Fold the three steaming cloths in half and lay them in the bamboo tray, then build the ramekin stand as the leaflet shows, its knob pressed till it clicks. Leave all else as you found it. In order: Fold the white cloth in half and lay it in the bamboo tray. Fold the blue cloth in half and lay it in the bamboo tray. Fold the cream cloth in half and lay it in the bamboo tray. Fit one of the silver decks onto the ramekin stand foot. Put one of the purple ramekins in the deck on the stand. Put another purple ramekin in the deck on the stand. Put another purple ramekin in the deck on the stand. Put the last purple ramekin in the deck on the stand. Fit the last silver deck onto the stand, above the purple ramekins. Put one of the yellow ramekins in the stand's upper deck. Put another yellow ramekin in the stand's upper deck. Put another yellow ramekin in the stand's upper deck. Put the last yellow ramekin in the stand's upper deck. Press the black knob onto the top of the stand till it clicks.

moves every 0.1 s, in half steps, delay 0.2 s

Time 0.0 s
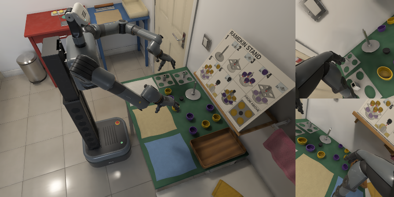C550 R524731423499600500596501528096t517487622i529606624m506607625r482607621e435627396 L532745532501600500404500471096t517513622i529394623m506393625r482393621e447694592

hold
R500496500 L500496500
R500486500e500486500 L500486500e500486500
R500472500e502472499 L500472500e500472500
R500460500e500460500 L500460500e500460500
R498450501e496454505 L497452499e500456500
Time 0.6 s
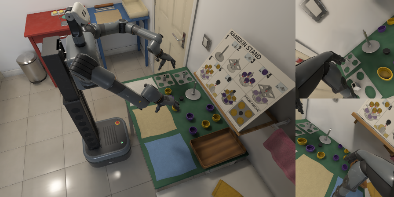C550 R524729423499600500596501528096t517487622i529606624m506607625r482607621e435625396 L532743532501600500404500471096t517513622i529394623m506393625r482393621e447693592

R498446501e495452507 L498446501e501454502
R500454500e497456504 L500452500e500456500
R500460500e500460500 L500460500e500458500
R500464500e501462497 L500464500e500462500
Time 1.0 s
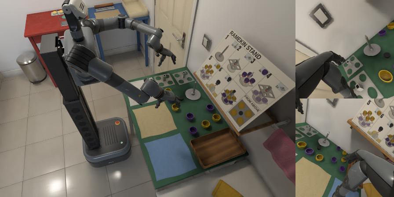C550 R524718423499600499596501528096t517487622i529606624m506607625r482607621e434616397 L532732532501600500404501471096t517513622i529394623m506393625r482393621e447683592

R500462500e502460499 L500462500e500462500
R500458500e500458500 L500458500e500458500
R500458500e500458500 L500458500e500458500
R500460500e500460500 L500460500e500460500
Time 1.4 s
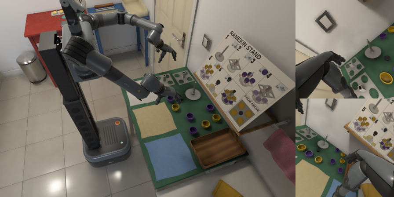C550 R524710423499600500596501528096t517487622i529606624m506607625r482607621e434607397 L532724532501600500404500471096t517513622i529394623m506393625r482393621e447675592

R498462501e499462498 L500462500e500462500
R499460498e499460498 L500460500e500460500
R500462500e503460496 L500462500e500460500
R500472500e507466492 L499472498e499464498
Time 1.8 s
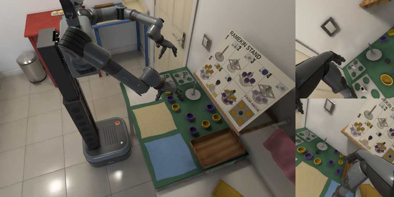C550 R524701423499600499596501528096t517487622i529606624m506607625r482607621e434598397 L532715532501600500404500471096t517513622i529394623m506393625r482393621e447666592

R500486500e505482493 L498486501
hold
L500500500
hold
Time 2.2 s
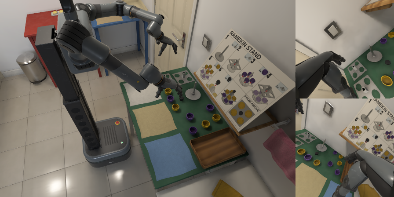C550 R524696423499600500596501528096t517487622i529606623m506607625r482607621e435591396 L532710532501600500404501471096t517513622i529394623m506393625r482393621e447659592

L500498500
hold
L497500499
L495502496496500502500
L491508487488500504500
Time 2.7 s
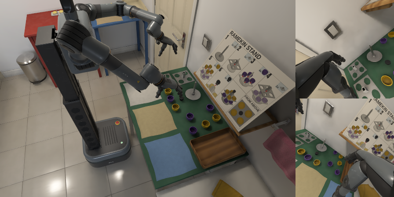C550 R524696423499600500596501528096t517487622i529606623m506607625r482607621e435592396 L532710532501600500404500471096t517513622i529394623m506393625r482393621e447659592

L483512477481498508500e495508503
L477514469474496511500e495510503
L472514460466494513500e490512507
L466514453461494516500e487516509
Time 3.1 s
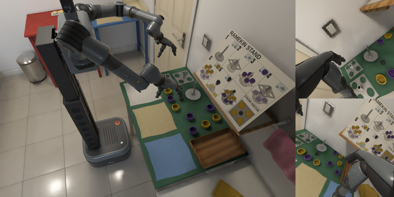C550 R524696423499600500596501528096t517487622i529606623m506607625r482607621e435592396 L530712529498600492404495471096t517513622i529394623m506393625r482393621e446660592

L461508444453492518500e486520507
L459502440446486522500e482524509
L460494437442482526500e479526511
L461482435436480529500e478528509
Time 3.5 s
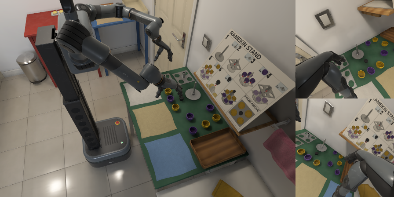C550 R524696423499600500596501528096t517487622i529606623m506607625r482607621e435592396 L522714518487592464408476471096t517513622i529394623m506393625r482393621e444664594

L464468436429474533500e476528510
L471454441425468538500e473528512
L482444449420464542500e471534509
L494434458418460546500e470536507
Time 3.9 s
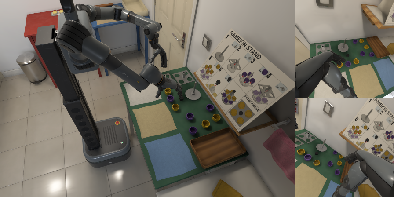C550 R524696423499600500596501528096t517487622i529606623m506607625r482607621e435592396 L513710502479561424421444476096t517513622i529394623m506393625r482393621e439669596

L505428470414454552500e467538506
L519428485412448560500e466538504
L530438502411444567500e465538503
L540458520411442576500e463542499
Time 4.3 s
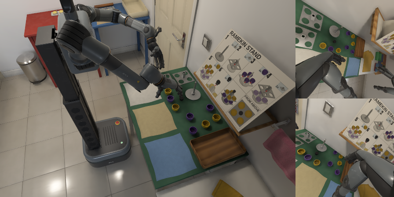C550 R524696423499600500596501528096t517487622i529606623m506607625r482607621e435592396 L512694492495501400450413501096t517513622i529394623m506393625r482393621e433676598

L547484536412440585500e462542497
L545516546415440591500e463540495
L537554553420440597500e463538495
L523590551426442603500
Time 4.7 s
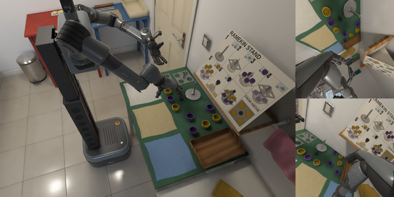C550 R524696423499600500596501528096t517487622i529606623m506607625r482607621e435592396 L522682496549454426492413548096t517513622i529394623m506393625r482393621e426684598

L502618546432444606500
L476640535438446605500e461532491
L449650523445450606500e460534489
L424650506453456604500e465530489
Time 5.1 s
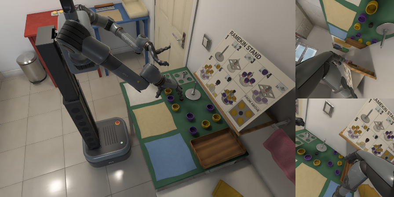C550 R524696423499600500596501528096t517487622i529606623m506607625r482607621e435592396 L529701509597486479513456589096t517513622i529394623m506393625r482393621e419691597

L402642495462462599500
L388626485468466594500
L381606480475470586500e471518493
L379586476480476578500e472518490
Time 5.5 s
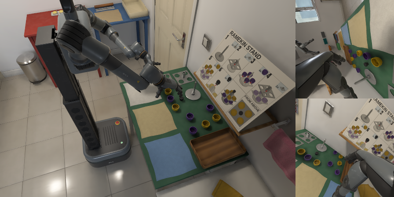C550 R524696423499600500596501528096t517487622i529606623m506607625r482607621e435592396 L514735512583556503498497600096t517513622i529394623m506393625r482393621e411697595

L382568474486480571500
L391550474490484562500
L406534477491488552500
L424522481495492541500
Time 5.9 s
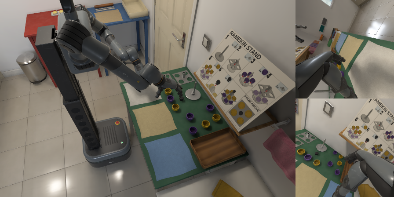C550 R524696423499600500596501528096t517487622i529606623m506607625r482607621e435591396 L486756508536593503477505597096t517513622i529394623m506393625r482393621e405700593

L443516487496496531500
L464508492497498520500
L483502498498498510500
hold
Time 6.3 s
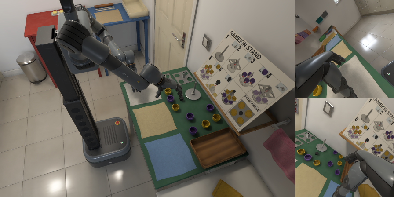C550 R524696423499600500596501528096t517487622i529606623m506607625r482607621e435592396 L468763503504600500470501595096t517513622i529394623m506393625r482393621e402701593

L500500500
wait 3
R501500502502498499500
R504500503504496498500
R508502502505494497500
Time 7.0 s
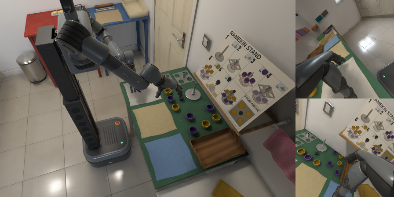C550 R524696423499600500596501528096t517487622i529606623m506607625r482607621e435592396 L466763503500600500469500595096t517513622i529394623m506393625r482393621e402701593

R511504503505492497500
R513508507508490498500
R513512511510486497500
R515516515511484494500e508556451
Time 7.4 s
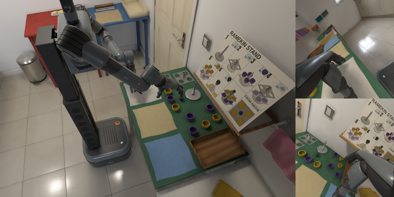C550 R525697424501600503595498532096t517487622i529606623m506607625r482607621e436595392 L466763503500600500469500595096t517513622i529394623m506393625r482393621e402701593

R516522517512482493500e510568447
R514532522513480495500e517574450
R511540530512476496500e524580456
R510548540510474497500e530588463
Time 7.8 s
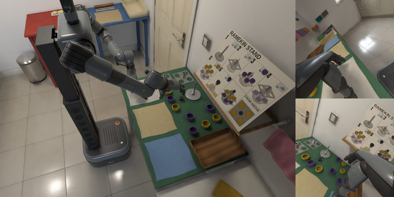C550 R529700427503599511590492543096t517487622i529606623m506607625r482607621e438606382 L466763503500600500469500595096t517513622i529394623m506393625r482393621e402702593

R508556553510470497500
R504562563510468497500
R498568573508466498500e548600493
R491574586506464499500
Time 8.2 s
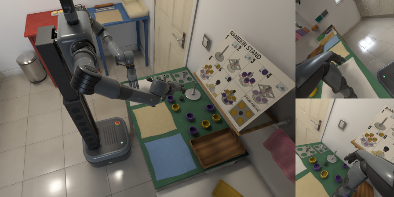C550 R531710435502598520580486559096t517487622i529606623m506607625r482607621e444624374 L466763503500600500469500595096t517513622i529394623m506393625r482393621e402702593

R486576598504460498500
R478578604499458498500
R471574613498456496500
R463572615497454495500e557584551
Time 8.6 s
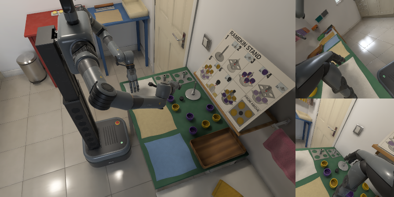C550 R529727453497597524561483577096t517487622i529606623m506607625r482607621e455646375 L466763503500600500469500595096t517513622i529394623m506393625r482393621e402702593

R456568614495454496500e555576561
R453562611493456495500e554564568
R452556607491456491500e550554573
R450552599491458491500e544546574
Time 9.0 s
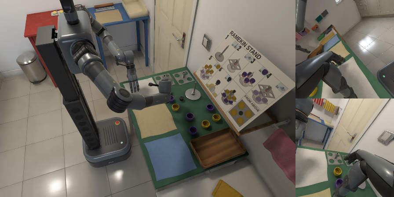C550 R521743477492598520531484594096t517487622i529606623m506607625r482607621e468664386 L466763503500600500469500595096t517513622i529394623m506393625r482393621e402701593

R452544589491460491500e538534572
R454540576490464490500e532530569
R458532565490468490500e525524564
R462528556491472491500
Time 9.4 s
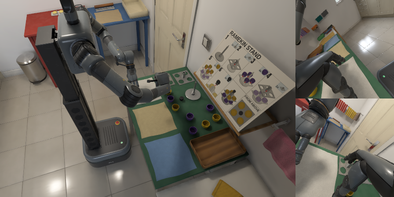C550 R511755499492599510498489599096t517487622i529606623m506607625r482607621e479674402 L466763503500600500469500595096t517513622i529394623m506393625r482393621e402702593

R471520547494476492500
R475516534494480494500
R484510525494486494500
R490506515498492496500
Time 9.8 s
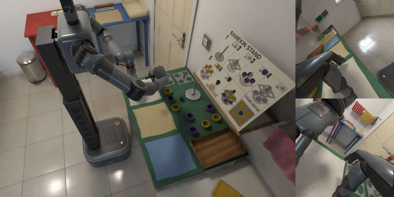C550 R504761511497600502476497597096t517487622i529606623m506607625r482607621e483678415 L466763503500600500469500595096t517513622i529394623m506393625r482393621e402702593

R496502505499496498500
hold
R500500500
hold
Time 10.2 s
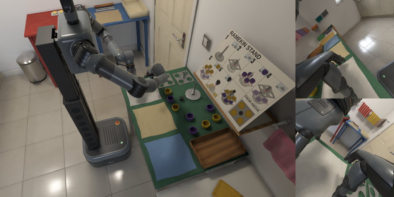C550 R501763515500600500469500595096t517487622i529606623m506607625r482607621e485679419 L466763503500600500469500595096t517513622i529394623m506393625r482393621e402702593

Rt500501500i500499500m500499500r500499500 Lt500499500i500501500m500501500r500501500
R500504500t500503501i500498501r500498500 L500504500t500497501i500502501r500502500
R500508500t500499500 L500508500t499500500
R500518500t500504501i499495501m500495500r500495500 L500518500t500496501i499505501m500505500r500505500
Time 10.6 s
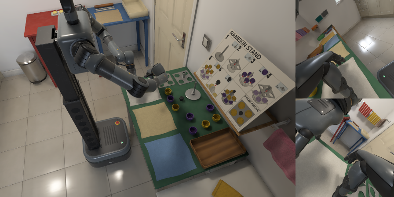C550 R501763515500600500469500595096t517488622i529605624m506607625r482606621e485679420 L466763503500600500469500595096t517512622i529395624m506393625r482394621e402702593

R500530500i499494501m500494500r501494500 L500528500t500494501i499506501m500506500r501506500
R500536500t500508501i499494500m500489500r501490500 L500536500t500491501i499506500m500511500r501510500
R500538500t500506501i500495500m500494500r500495500 L499540498t500492500i500505500m500506500r500505500
R500538500t500510501i499491500m500491500r501492500 L500540500t500490500i499509500m500509500r501508500
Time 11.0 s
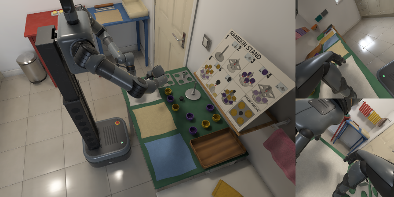C550 R501768515500600500469500595092t517491623i528599625m506601625r483600621e484681421 L466768503500600500469500595090t517507623i528401625m506399625r483400621e402702592

R500538500t500508500i499494500m500495500r500495500 L498536501t500495500i499506500m500505500
R500528500m500495500r500495500 L500528500t500494500m500505500
R500518500t500505499i500496500m500495500r500495500 L500520500t500495500i500504500m500505500r500505500
R501508502t500503500i500496500m500495500r500495500 L500510500t500499500i500499500m500501500r500505500
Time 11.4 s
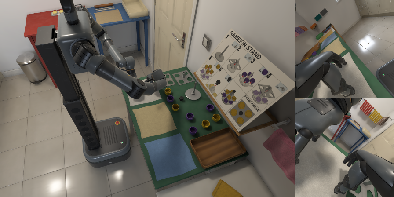C550 R501776514500600500469500595072t517503625i528590625m506592625r483591621e482686424 L466776503500600500469500595072t517497624i528410625m506408625r483409621e402704590

R500504500i500499500m500499500 Lt500491500i500505500m500503500
Rt500511500i500495500m500498500 Lt500499500i500503500m500503500
Rt500501500i500499500 Lt500492500i500504500
Rt500505500i500496500m500497500 Lt500503500i500501500
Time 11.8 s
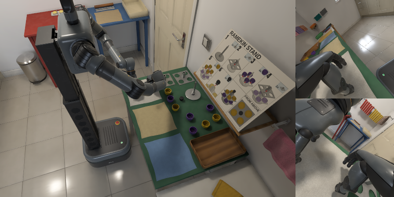C550 R501778515500600500469500595065t517506624i527588625m506588625r484586621e481688425 L466778503500600500469500595062t517491624i527412625m506412625r484414621e402705589

R500502500t500496500i500501500m500499500 L498504501
R500508500 L498508501
R500512500m500501500 L500512500
R500512500 L500512500
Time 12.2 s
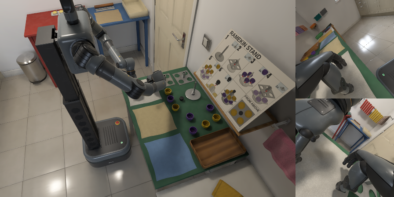C550 R501778514500600500469500595059t517509624i527585625m506586625r484586621e481688425 L466779503500600500469500595061t517492624i527414625m506414625r484414621e402705589

R500508500 L499508498
R498504501
hold
hold
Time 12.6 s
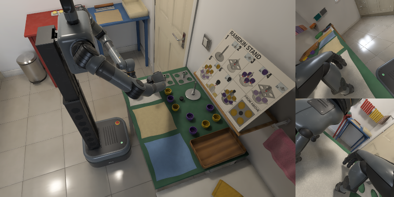C550 R501781514500600500469500595062t517507624i527586625m506586625r484586621e480689426 L466781503500600500469500595062t517493624i527414625m506414625r484414621e402705588

R500502500 L501502502
R500504500 L501504502
R500504500 L500504500
R500504500 L499504498
hold
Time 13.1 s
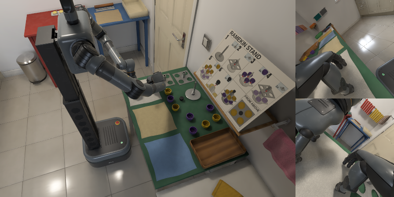C550 R501781515500600500469500595062t517507624i527586625m506586625r484586621e480690426 L466781503500600500469500595062t517493624i527414625m506414625r484414621e402706588

hold
Lm500499500
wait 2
R502502499 L500504500
R502504499 L500506500
R500504500 Li500499500
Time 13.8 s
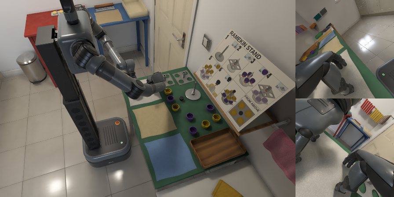C550 R501782515500600500469500595062t517507624i527586625m506586625r484586621e480690426 L466782503500600500469500595062t517493624i527414625m506414624r484414621e402706588

hold
Lm500498501
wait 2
R500502500
R500504500
R500504500 Li500498500
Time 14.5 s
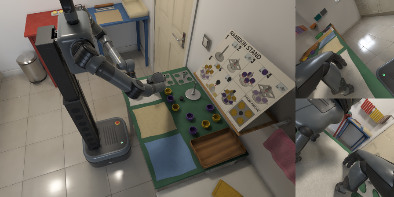C550 R501782514500600500469500595062t517507624i527586625m506586625r484586621e479690427 L466782503500600499469501595062t517493624i527415625m506414624r484414621e402706588

hold
hold
R500502500t500501500i500499500m500499500r500496500 Lt500499500m500497501
R500504500t500506500i500496500m500498500r501494500
Rt500509500i500495500m500497500
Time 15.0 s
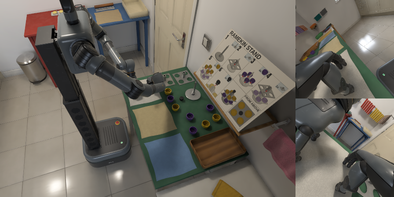C550 R501783515500600500469500595062t517507624i527586625m506586625r484586621e479691427 L466782503500600499469501595063t517493624i527413625m506414624r484414621e402706588

hold
Rt500507500r500498500 Li500501500
Rt500504500m500498500r500497500 Lt499500500
Rt500504500i500498500m500498500 Lt500497500i500502500m500501501r500503500
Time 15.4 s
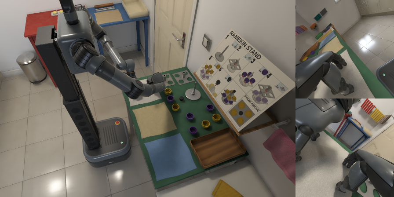C550 R501783514500600499469501595056t517510624i527582625m506584625r484580621e479691427 L466782503501600499469501595062t517493624i527413625m506414624r484414621e402706588

Rt500509499i500496500m500497500 Lt500494500i500502500m500501500r501506500
Ri500495500m500497500 Lt501483499i499509500m500505500
Rm500497499r500498500 Lt502473496i499515499m500509499r500504500
Ri500495500m500496500r500496500 Lt502476496r500503500
Rt500502500r500495500 Lt501488498i499511499m500509499r501507500
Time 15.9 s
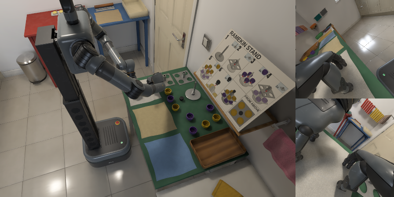C550 R501783515500600500469500595049t517516624i527580625m506581625r485578621e479691427 L466782503501600499469501595051t517484623i527418625m506416624r484419621e402706588

Rt500501500 Lt499500501m500507500r501510500
Lt499504501i500505499m500504500r501507500
Rt500499500i500499500m500501500r500503500 Lt499510502i500501500m500498501r500499500
Rt500497500i500501500m500502500r499506500 Lt499516502i500495500m500493501r499493500
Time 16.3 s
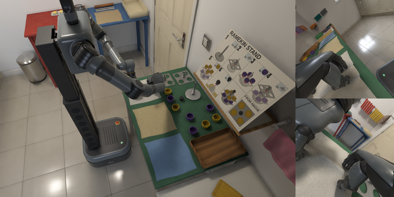C550 R501783515500600500469500595045t517517623i526578625m506578625r485573621e479691427 L466782502500600499469501595025t518468621i526426624m506427624r485428621e402706588

Ri500502500r499507500 Lt499516502i501494501m500493501r499492500
Rt500497500m500502500 Lt500513501i501494501m500493501
Rt500497500m500501500 Lt500510501i501494501m500494501
Lt500508500i501494500m500494500r500499500
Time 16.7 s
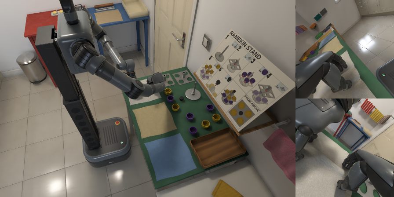C550 R501783515500600500469500595047t517515623i526578625m506579625r485579621e479691427 L466782503500600499469501595041t517481623i526424624m506423624r485422621e402706588

Rt500497500i500503499 Li501493500
Lm500496501
Li501494500
Rt500504500i500498500m500499500r500495500 Lt500497500i500501500m500503500r500503500
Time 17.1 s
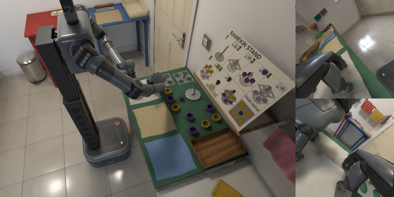C550 R501783515500600500469500595049t517514623i527580624m506580625r484580621e479691427 L466782503500600499469501595052t517488624i526421624m506419624r484420621e402706588

Rt501515499i499491500m500496500r501494500 Lt501487499i499508500m500502500r500505500
Rt502525496i499486499m500493499 Lt501475496i499516498m500506499
Rt502528494i499485498m500491498r500497500 Lt502467492i498519496m500508498
Rt502524493i499486497m500490498r500495500 Lt502473492i498519496m500510498r500505500
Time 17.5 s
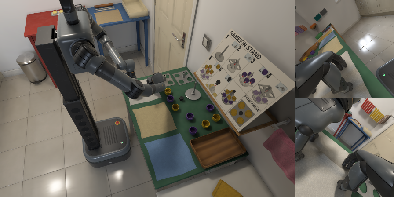C550 R501783514500600500469500595041t517519623i526576624m506578625r485575621e479691427 L466782503500600499469501595046t517483623i526421625m506420624r485424621e402706588

Rt499485503i500505501m500501501r500499500 Lt501487496i499511498m500509499r501507500
Ri501511503r500501500 Lt500501502i500503501m500507500r501508500
R500500500t498482505i501508503m500502502r500499500 Lt499507504i500500501m500504501r501507500
Rt499493502m500499501 Lt499509504i500498501r501506500
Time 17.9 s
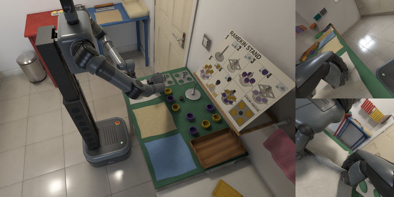C550 R501784514500600500469500595017t518534621i525566623m506570623r485572621e479691427 L466782503500600499469501595004t519455617i525440621m506430622r485430621e402706588

Rt500501500i500499500r500497500 Lt499507503i500498501m500502501
Rm500499500r500495500 Lt499506502i500497501r500501500
Rt501512498i499493499m500497499r501494500 Lt499508502i500496502m500501501r500497500
Rt502522494i499488497m500494498 Lt500509502i500495502r500496500
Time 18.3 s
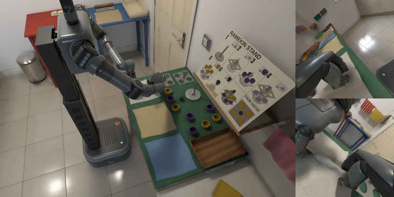C550 R501783515500600500469500595030t517524623i526569625m506571625r485570621e479691427 L466782503500600499469501595012t517464621i525439623m506432624r486437621e402706588

Rt503529490i499484495m500492497 Lt500504502i500499501r500499500
Rt502523491i499486496m500492498r500497500 Lt500499500m500500501r500503500
Rt501512496r500497500 Lt501490498i500504499m500503499r500505500
Rt501508497i499493498r500497500 Lt502482495i499508498m500505499
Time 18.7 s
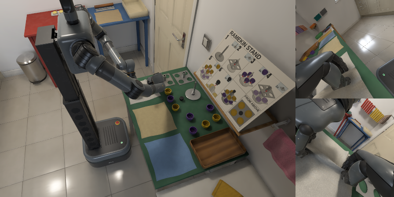C550 R501784514500600500469500595001t519544618i525558622m506564622r486565621e479691427 L466782503500600499469501595020t517471623i525437624m506432624r486434621e402706588

Rt501510496i499490497m500497500r500496500 Lt502481494i499510497m500506498
Rt501509497m500497500r500496500 Lt502480491i499512495m500509497r500502500
Rt502511495i499488496m500496499 Lt502483492i499511496m500509498r500502500
Rt502515493i499486495m500496499r500497500 Lr500502500
